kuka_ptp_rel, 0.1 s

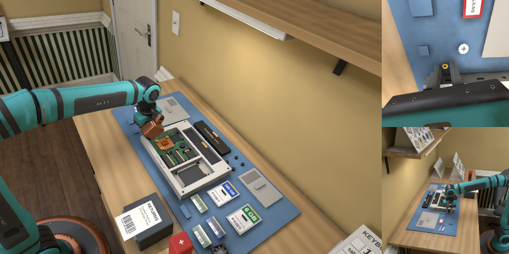R joints 4 -4 108 0 76 92, 613 -40 22, 0 0 -100, 99 -11 0, 22. Base. Camera 134 -617 743, 60 44 -67, 65 -75 8

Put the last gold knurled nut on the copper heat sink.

GRIP(10.1)
